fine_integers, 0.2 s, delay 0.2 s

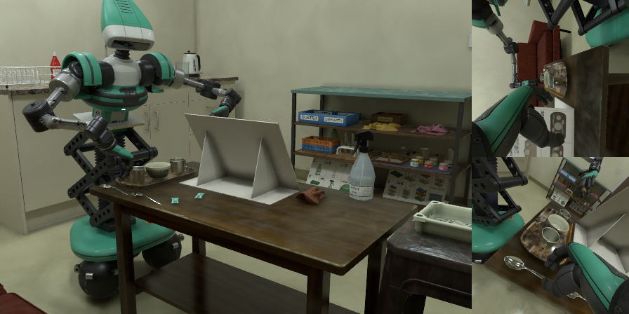R 499 -336 681, -15 -1 -99, -2 100 0, 22, tips 15 28 124, 24 65 125, 6 65 126, -10 40 66, -22 39 60. L 529 166 761, 56 -37 -74, 56 83 0, 70, tips 15 -4 125, 24 -89 126, 6 -89 126, -10 -40 66, -22 -39 59. Base. Camera 1784 -1238 1092, -62 75 -22, 77 63 0
49921,-33602,68108,261,-29936,76,2206,1494,2830,12423,2377,6525,12546,642,6547,12552,-1047,4017,6617,-2176,3899,5990,52883,16614,76125,7120,23194,-2684,7009,1477,-422,12462,2395,-8940,12554,624,-8921,12565,-995,-4035,6592,-2164,-3930,5924,0,0,0

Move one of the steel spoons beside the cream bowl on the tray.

49622,-33569,66725,261,-29936,76,2215,1508,2844,12422,2381,6570,12549,638,6558,12485,-1056,4021,6612,-2152,3897,6008,52907,16613,76183,7137,23189,-2681,7041,1479,-447,12464,2392,-8959,12553,621,-8939,12567,-1003,-4012,6535,-2145,-3939,5919,0,-1,0
